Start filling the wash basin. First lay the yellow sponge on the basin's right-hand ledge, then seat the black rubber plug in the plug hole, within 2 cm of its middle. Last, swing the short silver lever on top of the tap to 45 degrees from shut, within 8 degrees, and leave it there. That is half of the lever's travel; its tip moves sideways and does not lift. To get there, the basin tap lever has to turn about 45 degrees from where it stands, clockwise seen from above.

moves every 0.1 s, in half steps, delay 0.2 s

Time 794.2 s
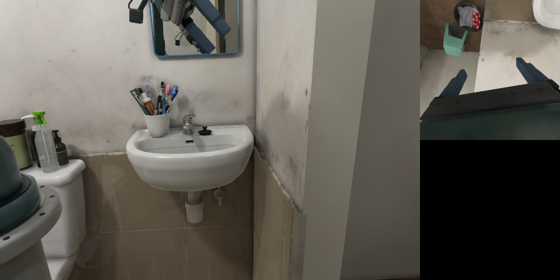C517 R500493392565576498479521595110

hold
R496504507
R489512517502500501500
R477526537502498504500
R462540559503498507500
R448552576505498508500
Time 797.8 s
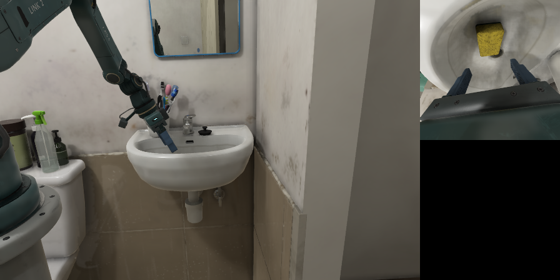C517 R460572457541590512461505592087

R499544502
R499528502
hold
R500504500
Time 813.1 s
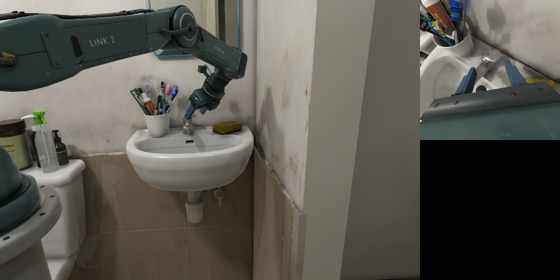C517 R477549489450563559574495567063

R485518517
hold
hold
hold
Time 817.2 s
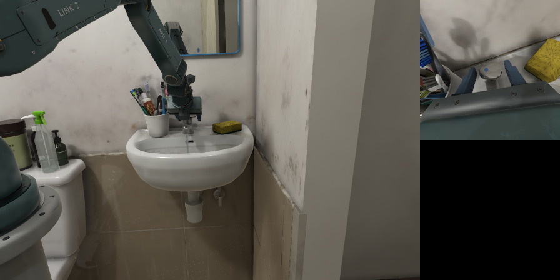C517 R474553493506559580600502491062

R502490489500502496500
R503478476499500494500
R507464466490496496500
R515454465479492499500
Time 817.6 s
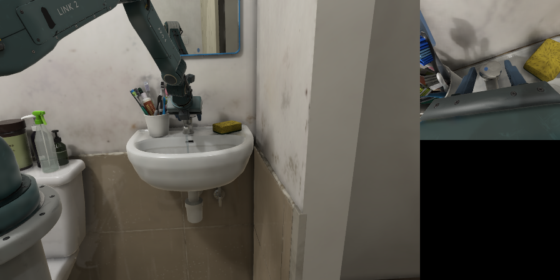C517 R475550490507560580600500491062

R521448470469488500500
R525448475465484500500
R525450478462484500500
R525450478462484500500
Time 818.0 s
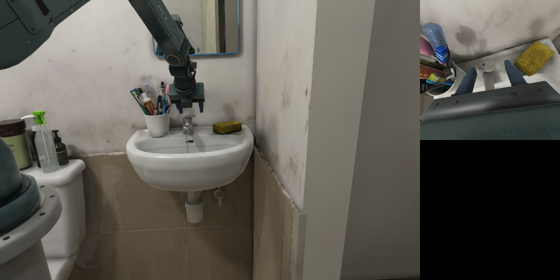C517 R479541485501574567600499500062

R523454481467486501500
R520462482469486500500
R513474487478490501500
R511482490487494499500
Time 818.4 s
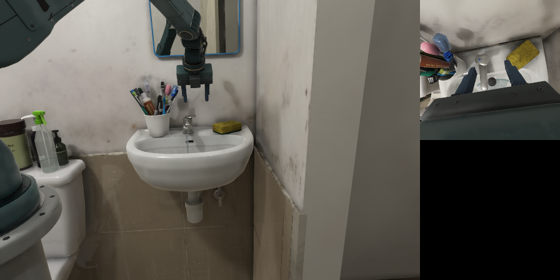C517 R483533482496586551600500508062

R505492496493498500500
hold
hold
hold
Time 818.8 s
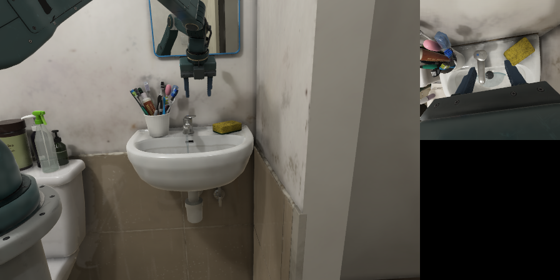C517 R484530480495589545599500511062

hold
hold
hold
hold
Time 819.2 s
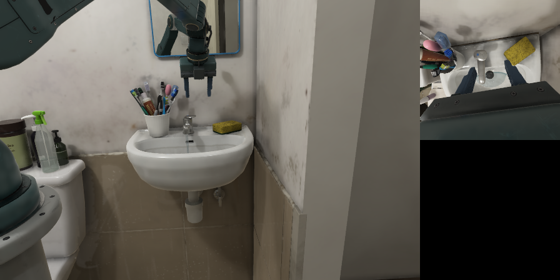C517 R484530480495589545599500511062

hold
hold
hold
hold
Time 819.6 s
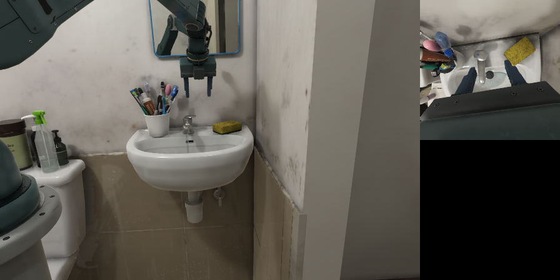C517 R484530481495589545599500511062

hold
hold
hold
hold
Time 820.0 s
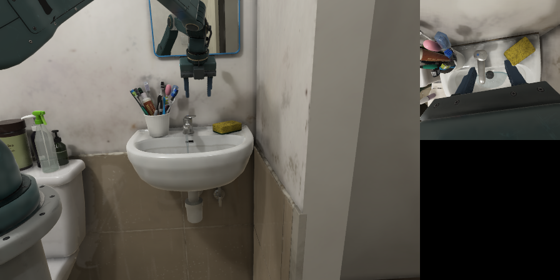C517 R484530481495589545599500511062

hold
hold
hold
hold
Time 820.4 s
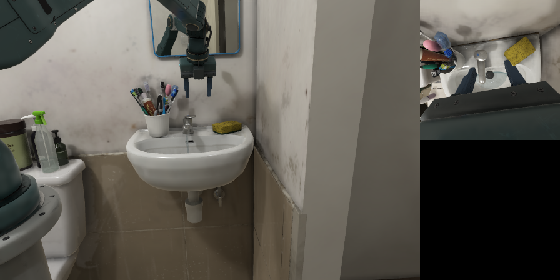C517 R484530481495589545599500511062

hold
hold
hold
hold
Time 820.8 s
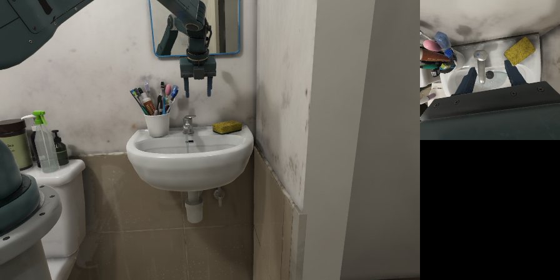C517 R484530481495589545599500511062

done
